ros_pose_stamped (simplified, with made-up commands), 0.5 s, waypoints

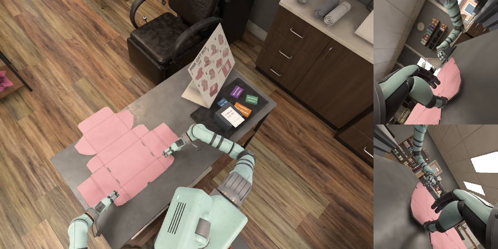R 422 -220 34, 24 53 -81, 15 81 57, 31, tips 12 14 105, 18 58 105, 3 58 106. L 450 120 34, 15 -56 -82, -2 82 -57, 31, tips 12 -14 105, 18 -58 105, 3 -58 105. Base. Camera 78 81 1252, 29 -36 -89, -73 -68 4
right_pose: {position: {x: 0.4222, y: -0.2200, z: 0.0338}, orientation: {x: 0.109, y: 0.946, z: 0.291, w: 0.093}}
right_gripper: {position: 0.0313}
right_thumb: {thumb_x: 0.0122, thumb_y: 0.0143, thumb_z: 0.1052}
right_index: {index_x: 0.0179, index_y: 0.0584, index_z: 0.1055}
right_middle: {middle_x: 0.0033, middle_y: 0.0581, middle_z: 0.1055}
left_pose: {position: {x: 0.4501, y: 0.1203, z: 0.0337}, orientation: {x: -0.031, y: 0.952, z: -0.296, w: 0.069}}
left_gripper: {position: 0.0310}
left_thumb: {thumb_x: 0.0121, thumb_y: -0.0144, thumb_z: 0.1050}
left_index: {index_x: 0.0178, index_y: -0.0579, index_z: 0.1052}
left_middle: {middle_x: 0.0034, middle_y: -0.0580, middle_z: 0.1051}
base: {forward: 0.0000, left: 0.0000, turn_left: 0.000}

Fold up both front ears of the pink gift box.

right_pose: {position: {x: 0.4220, y: -0.2048, z: 0.0642}, orientation: {x: 0.109, y: 0.945, z: 0.293, w: 0.093}}
right_gripper: {position: 0.0172}
right_thumb: {thumb_x: 0.0148, thumb_y: 0.0274, thumb_z: 0.1038}
right_index: {index_x: 0.0180, index_y: 0.0587, index_z: 0.1057}
left_pose: {position: {x: 0.4475, y: 0.1053, z: 0.0641}, orientation: {x: -0.031, y: 0.951, z: -0.299, w: 0.069}}
left_gripper: {position: 0.0169}
left_thumb: {thumb_x: 0.0147, thumb_y: -0.0276, thumb_z: 0.1032}
left_index: {index_x: 0.0178, index_y: -0.0580, index_z: 0.1052}
left_middle: {middle_x: 0.0035, middle_y: -0.0581, middle_z: 0.1050}
base: {forward: -0.0001, left: 0.0000, turn_left: 0.000}
